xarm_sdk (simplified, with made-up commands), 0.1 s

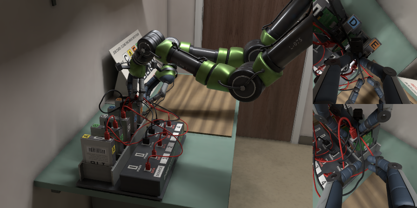R 674 -15 144, 45 56 -69, 78 -62 0, 12, tips 0 -15 146, 12 14 147, -12 14 147. L 727 44 173, 22 12 -97, 64 -77 5, 13, tips 0 -4 139, 12 -16 146, -12 -51 147. Base. Camera 318 1142 690, 24 -87 -43, -96 -26 -2
right.set_servo_cartesian([673.5, -15.3, 143.7, 179.6, -46.4, 51.9])
right.set_gripper_position(82)
right.move_thumb(0.0, -15.5, 145.5)
right.move_index(11.5, 13.9, 146.6)
right.move_middle(-11.5, 13.6, 146.6)
left.set_servo_cartesian([727.1, 43.8, 173.3, 177.2, -14.2, 40.6])
left.set_gripper_position(85)
left.move_thumb(0.0, -3.8, 138.5)
left.move_index(11.5, -16.2, 145.7)
left.move_middle(-11.5, -50.8, 146.6)
base.move(0.0, 0.0, 0.0)

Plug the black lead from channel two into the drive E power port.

right.set_servo_cartesian([676.6, -10.7, 138.5, 179.6, -46.4, 51.9])
right.set_gripper_position(86)
right.move_thumb(0.0, -15.7, 145.6)
right.move_index(11.5, 14.6, 146.7)
right.move_middle(-11.5, 14.0, 146.7)
left.set_servo_cartesian([726.8, 43.7, 172.6, 177.1, -14.1, 40.6])
left.set_gripper_position(97)
left.move_thumb(0.0, -3.9, 138.4)
left.move_index(11.5, -18.8, 145.3)
left.move_middle(-11.5, -51.1, 146.6)
base.move(0.0, -0.2, 0.0)
